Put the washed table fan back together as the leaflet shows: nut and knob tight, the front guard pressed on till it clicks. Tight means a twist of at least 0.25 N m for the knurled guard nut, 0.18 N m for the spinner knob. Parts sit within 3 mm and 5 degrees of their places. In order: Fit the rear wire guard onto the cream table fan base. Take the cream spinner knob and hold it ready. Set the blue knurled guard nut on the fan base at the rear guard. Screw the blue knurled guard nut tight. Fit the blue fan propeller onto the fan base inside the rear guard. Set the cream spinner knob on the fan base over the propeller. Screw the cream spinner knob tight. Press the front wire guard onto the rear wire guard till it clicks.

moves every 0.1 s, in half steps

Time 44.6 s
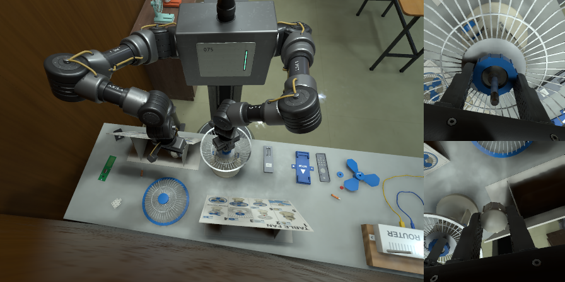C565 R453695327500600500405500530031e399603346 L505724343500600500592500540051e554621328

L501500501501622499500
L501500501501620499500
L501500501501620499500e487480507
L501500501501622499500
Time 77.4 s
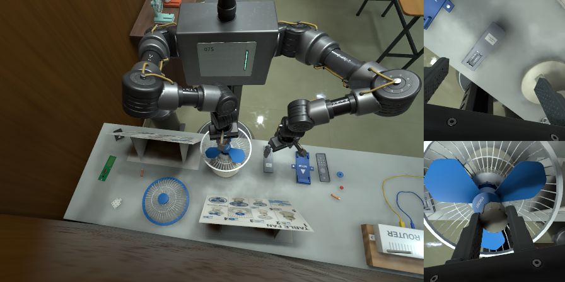C565 R503705343500600499401500489031e448607334 L564718338499600499407499462110e616619338

R523504508501494499500 L527512495
R506502503 L507504498
hold
hold
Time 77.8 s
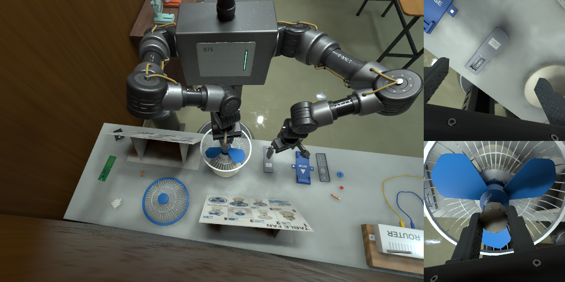C565 R505705344500600500401500487031e451608334 L566719337500600499407500462110e619621340

hold
R500510500
R499522501
R497524500
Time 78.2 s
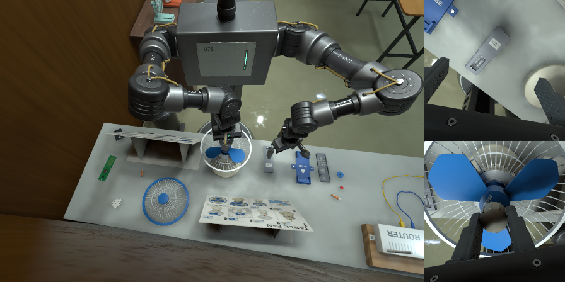C565 R505708344500600500401500487031e451610333 L566719337500600499407499462110e619621340

R499518499
R500514500
R500514503499500501500
R499514501
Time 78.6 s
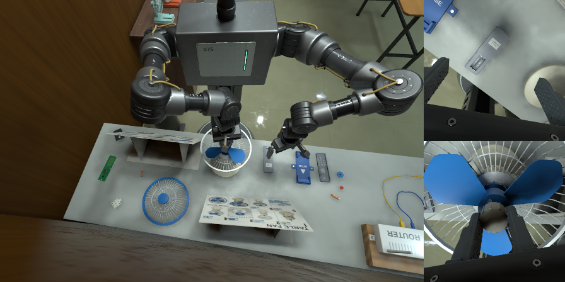C565 R505711344500600500401500487031e452612333 L566719337500600499407500462110e619621340

R500512500
hold
R500502500
hold
hold
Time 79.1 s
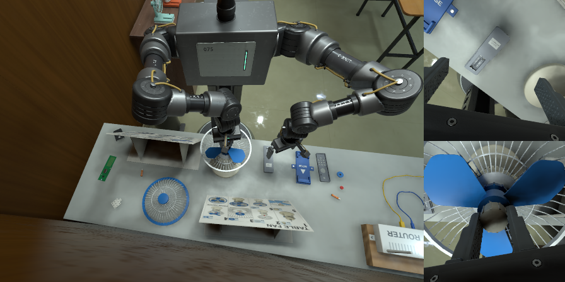C565 R505712344500600500401500487031e453613333 L566719337500600499407500462110e619621340

R500502500500546500500
R500502500500594500500
R500502500499620499500
R500502500499622499500
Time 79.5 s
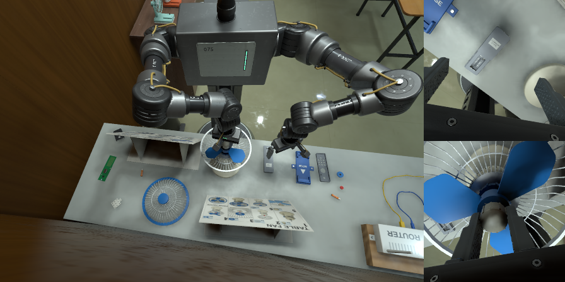C565 R505712344500600500404500526031e452616332 L566719337500600499407499462110e619621340

R500502500500624500500
R499502499499624499500e496514496
R499502499499626499500e501494501
R499502499499624499500e504488504
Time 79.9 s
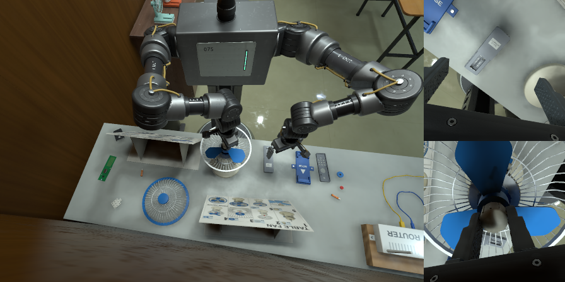C565 R506712343500600500465500594031e452617331 L566719337500600499407499462110e619621340

R499502499499624499500
R497502500499624499500
R497502500499626499500e500502500
R497502500499626501500e506488503
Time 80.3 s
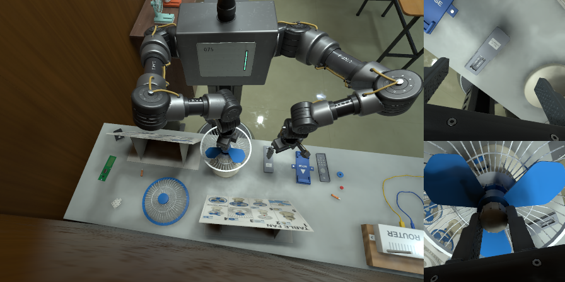C565 R506712343500600500547500588031e451618331 L566719337500600499407500462110e619621340

R497502500499624501500
R497502500499624501500
R497502500499624501500e500512497
R497502503499624501500e507488504
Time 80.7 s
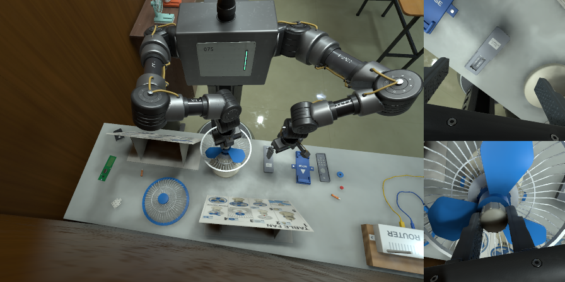C565 R505712343500600500597500523031e451618331 L566719337500600499407500462110e619621340

R497502503499622501500
R497502503500624500500e500502500
R497502503500624500500
R497502503500624500500e504494501
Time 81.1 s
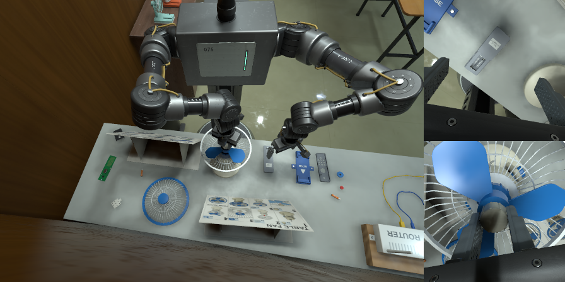C565 R505712343500600499582499442031e451618331 L566719337500600499407499462110e619621340

R500502503500622500500e506490503
R500502503500622500500
R500502503500622500500
R500502503500622500500e500510497
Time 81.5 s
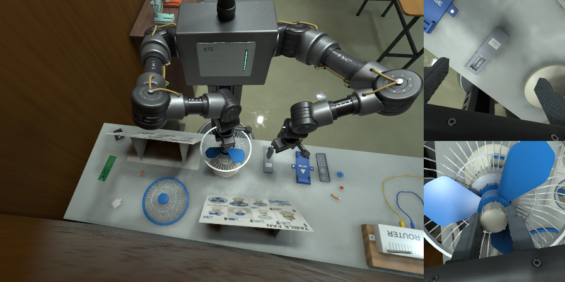C565 R505712343500600500512500401031e451618331 L566719337500600499407500462110e619621340

R500502503500624500500e501490501
R500502503499622499500
R501502501499602499500e500500500
R500502500500574500500
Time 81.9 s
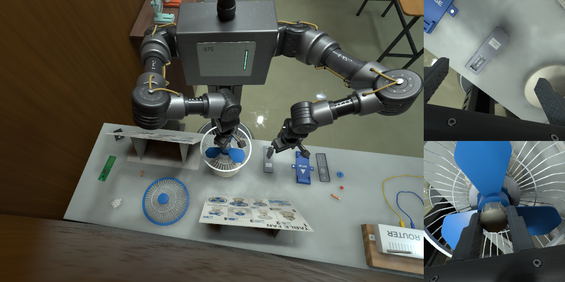C565 R505712344500600500437500422031e451618331 L566719337500600499407499462110e619621340

R500502500500540500500
R500502500500516500510
R500502500500504500509
hold
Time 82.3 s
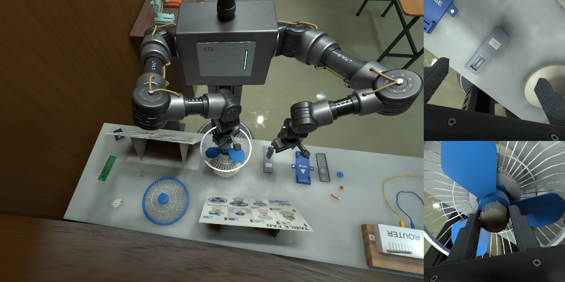C565 R505712344500600500424500435040e451618331 L566719337500600499407499462110e619621340

hold
R500498500500492500500
R500498500500454500500
R500498500500412500500
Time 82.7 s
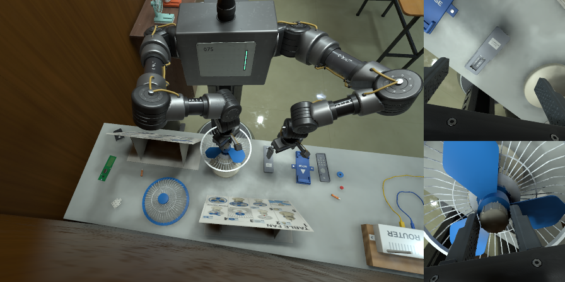C565 R505712343500600500432500427040e451618331 L566719337500600499407500462110e619621340

R500500500500386500500e506482506
R499500501500382500500
R499500501500382500500
R501500501500382500500
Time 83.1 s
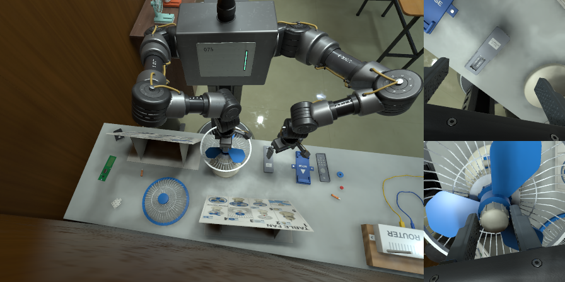C565 R505712344500600500504500400040e452615332 L566719337500600499407499462110e619621340

R500500500500384500500e510482507
R500498500500382500500
R500498500500380500500
R500500500500380500500
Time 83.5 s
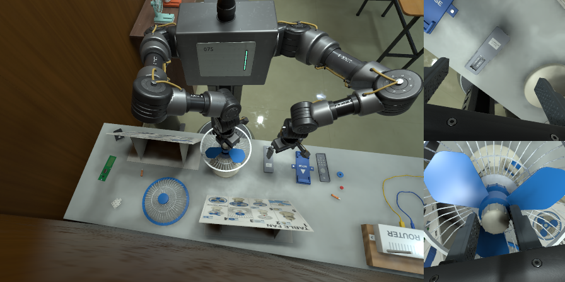C565 R505712344500600500575500434040e453612333 L566719337500600499407499462110e619621340

R499500499500382500500e509480508
R500500500500382500500
R500498500500382500500
R500498500500382500500
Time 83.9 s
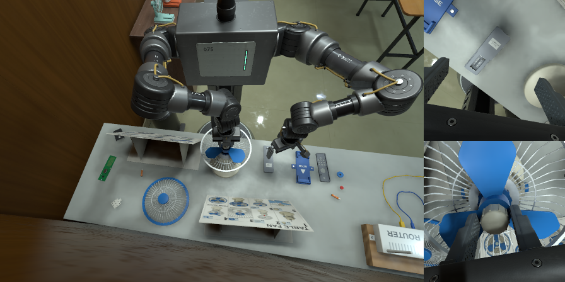C565 R505712343500600500600500509040e455608334 L566719337500600499407500462110e619621340

R500498500500382500500e509480508
R499500501500382500500
R499500501500382500500
R500500500500382500500
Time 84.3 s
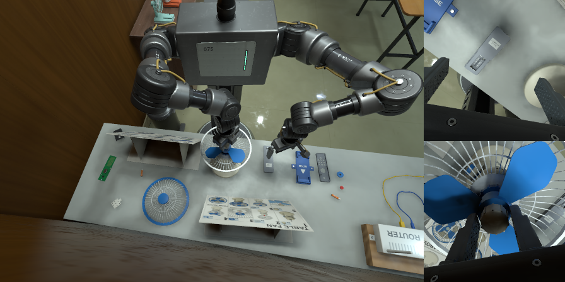C565 R505712344500600500562500579040e456605336 L566719337500600499407500462110e619621340

R500500500500382500500e512482511
R500500500500382500500
R500498500500382500500
R500498500500382500500
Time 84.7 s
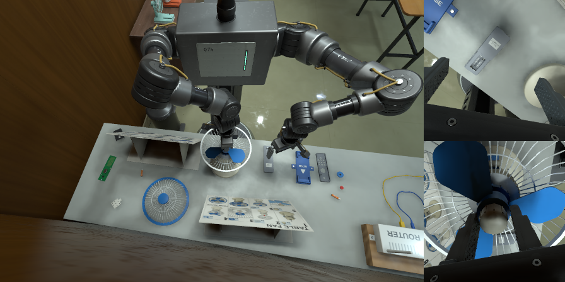C565 R505712344500600500496500600040e458602338 L566719337500600499407500462110e619621340

R500498500500382500500e514482511
R500500500500386500500
R500500500500404500500
R500500500500428500500
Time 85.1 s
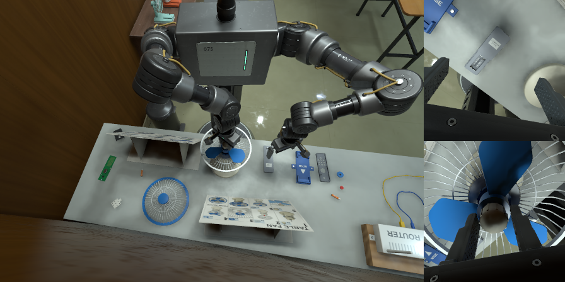C565 R505712343500600499421500562040e460599339 L566719337500600499407500462110e619621340

R500500500500460500500
R500500500500486500484
hold
hold
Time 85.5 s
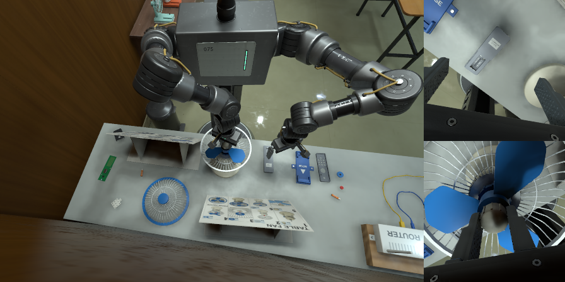C565 R505712343500600500412500547031e461598340 L566719337500600499407500462110e619621340

R500500500500500500500
hold
R500500500500500500492
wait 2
R500500500500544500500
R500500500500590500500e494508494
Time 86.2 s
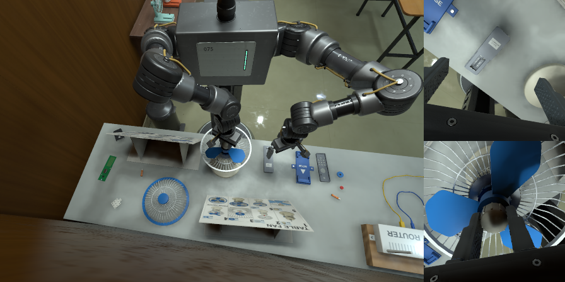C565 R505712343500600500421500562030e461599339 L566719337500600499407499462110e619621340

R500500500500616500500
R499500501500618500500
R499500501500616500500
R499500501500616500500e493514493
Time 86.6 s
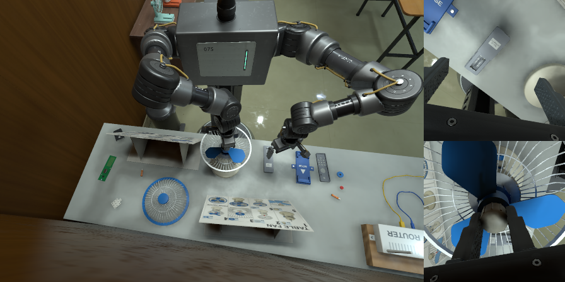C565 R505712343500600500480500598030e459602338 L566719337500600499407499462110e619621340

R499500501500616500500
R499500501500616500500
R499500501500618500500
R499500501499618499500e493514493
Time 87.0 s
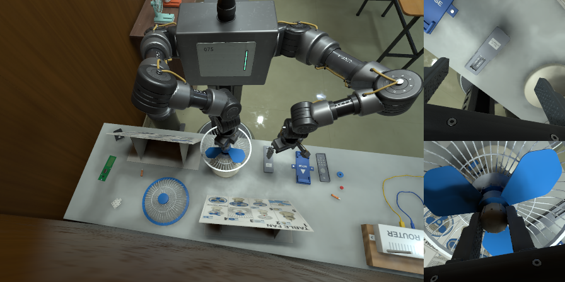C565 R505712343500600500565500576030e457605336 L566719337500600499407499462110e619621340

R499500501499616499500
R499500501500618500500
R499500501500616500500
R499500501500618500500e494514494
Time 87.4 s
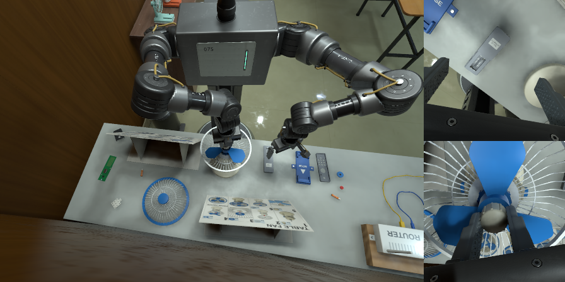C565 R505712343500600500599500516030e455608334 L566719337500600499407499462110e619621340

R499500501500618500500
R499500501500618500500
R499500501500618500500
R499500501500618500500e496514496
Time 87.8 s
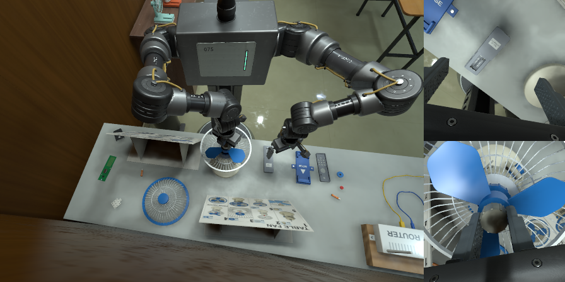C565 R505712343500600500574500432030e453612333 L566719337500600499407499462110e619621340

R499500501500618500500
R500500500499616499500
R500500500499616499500
R500500500499616499500e500512497
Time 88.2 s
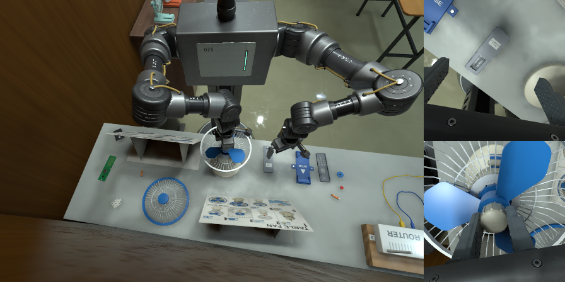C565 R505712343500600500502500400030e452615332 L566719337500600499407499462110e619621340

R500500500499618499500
R500500500500612500500
R500500500499594501500
R500500500499570501500
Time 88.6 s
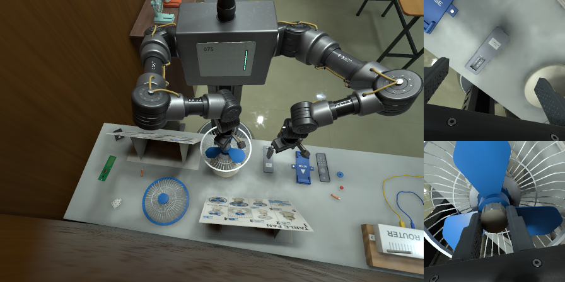C565 R505712343500600500441500419030e451618331 L566719337500600499407500462110e619621340

R500500500499540501500
R500500500499516501510
hold
hold
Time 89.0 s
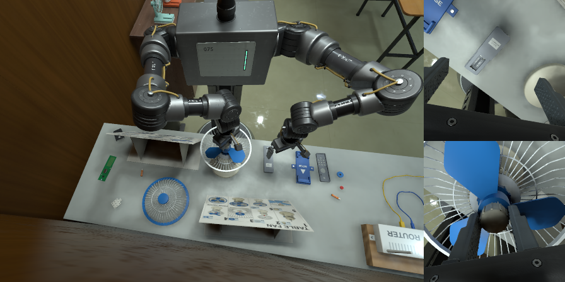C565 R505712343500600500428500431036e451619331 L566719337500600499407500462110e619621340

hold
R500500500500492500500
R500500500500454500500e503488503
R499500501500412500500
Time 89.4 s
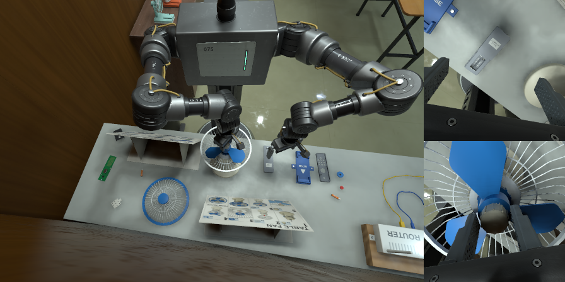C565 R505712343500600500443500418040e451618331 L566719337500600499407500462110e619621340

R499498501500388500500
R499500501500382500500
R500500500500382500500e507480507
R500500500500382500500
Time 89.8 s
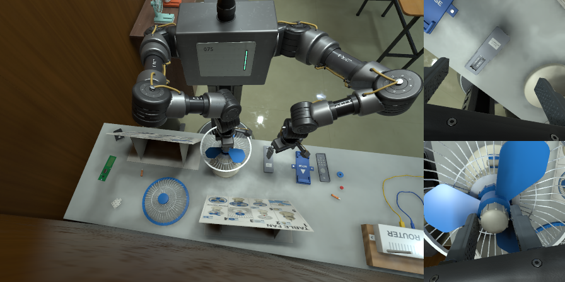C565 R505712343500600500509500400040e452615332 L566719337500600499407500462110e619621340

R500498500500382500500
R500498500500380500500
R500500500500382500500e507480507
R499500501500382500500
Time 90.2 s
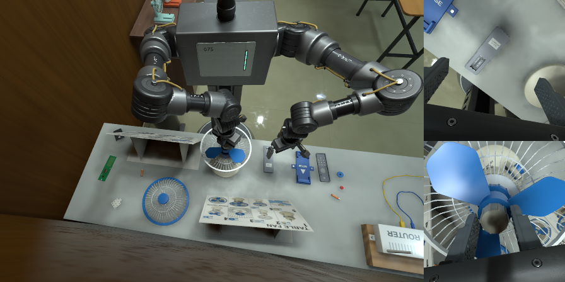C565 R505712343500600500585500447040e453612333 L566719337500600499407500462110e619621340

R500500500500384500500
R500500500500384500500
R500500500500382500500e511482508
R499500501500382500500
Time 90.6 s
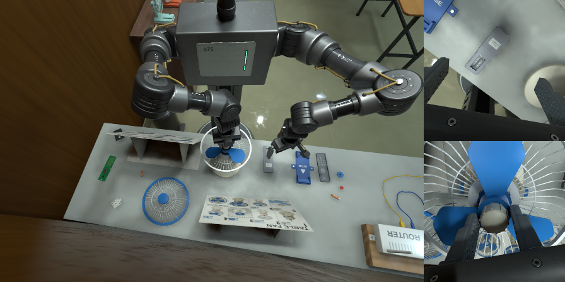C565 R505712343500600500597500525040e455608334 L566719337500600499407500462110e619621340

R499498501500382500500
R500500500500382500500
R500500500500382500500e512480511
R500500500500380500500
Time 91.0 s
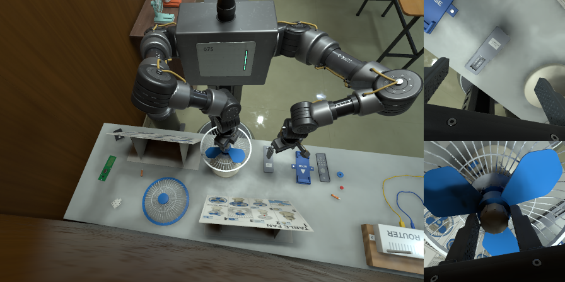C565 R505712343500600500557500582040e457605336 L566719337500600499407500462110e619621340

R500498500500382500500
R500498500500380500500
R500500500500382500500e513482510
R500500500500382500500
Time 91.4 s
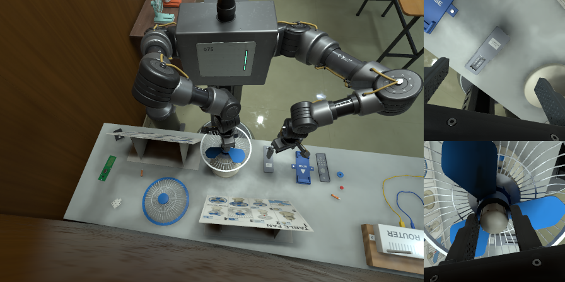C565 R505712343500600500469500595040e459602338 L566719337500600499407500462110e619621340

R500500500500382500500
R499500501500386500500
R500500500500404500500
R499498499500430500500
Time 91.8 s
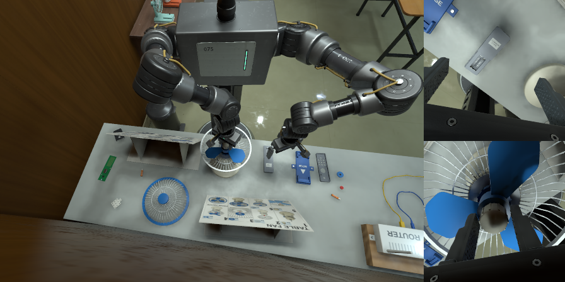C565 R505712343500600500414500551040e460599339 L566719337500600499407500462110e619621340

R500500500500462500500e509490508
R500500500500486500484
hold
R500498500500500500500
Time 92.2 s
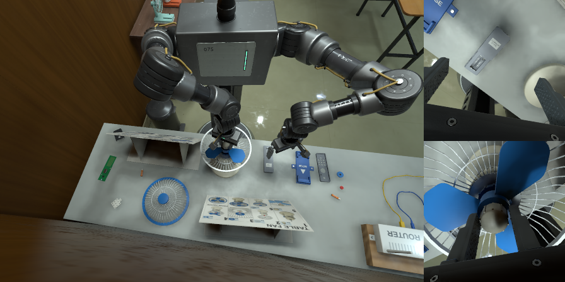C565 R505712343500600500409500541038e462598340 L566719337500600499407499462110e619621340

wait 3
R500500500500500500491
hold
hold
R500500500500546500500
R500500500500590500500
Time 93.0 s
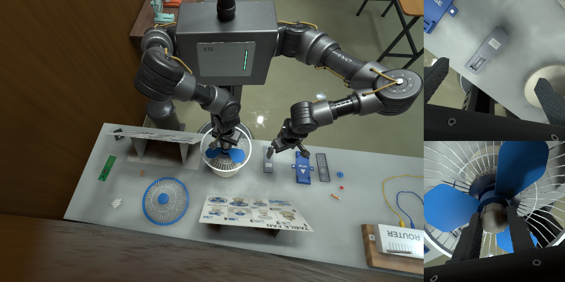C565 R505712343500600500410500543031e461598340 L566719337500600499407499462110e619621340

R500500500500616500500
R499500501500618500500
R499500501500618500500e490514490
R499500501500618500500
